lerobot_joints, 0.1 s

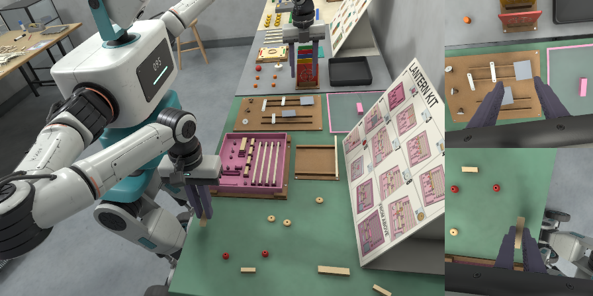R joints 117 72 -116 139 -86 84 -25, 300 -270 60, 1 0 -100, -100 -1 -1, 13. L joints 122 44 -125 85 -67 81 -53, 515 305 124, 0 0 -100, 100 8 0, 58. Torso joints 270. Base. Camera 548 -725 647, -27 74 -62, 96 22 -16
{"right_j1.pos": 116.7, "right_j2.pos": 72.3, "right_j3.pos": -116.5, "right_j4.pos": 139.4, "right_j5.pos": -86.0, "right_j6.pos": 83.5, "right_j7.pos": -25.3, "right_grip.pos": 10, "left_j1.pos": 121.6, "left_j2.pos": 44.4, "left_j3.pos": -125.0, "left_j4.pos": 85.1, "left_j5.pos": -66.9, "left_j6.pos": 81.4, "left_j7.pos": -53.5, "left_grip.pos": 45, "t1.pos": 270.1, "forward.pos": 0.0, "left.pos": 0.0, "turn_left.pos": 0.0}

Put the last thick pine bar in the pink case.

{"right_j1.pos": 116.0, "right_j2.pos": 59.3, "right_j3.pos": -115.1, "right_j4.pos": 137.9, "right_j5.pos": -83.2, "right_j6.pos": 78.7, "right_j7.pos": -15.3, "right_grip.pos": 8, "left_j1.pos": 121.5, "left_j2.pos": 44.5, "left_j3.pos": -125.0, "left_j4.pos": 85.3, "left_j5.pos": -67.0, "left_j6.pos": 81.1, "left_j7.pos": -53.5, "left_grip.pos": 45, "t1.pos": 271.6, "forward.pos": -0.2, "left.pos": 0.0, "turn_left.pos": 0.0}
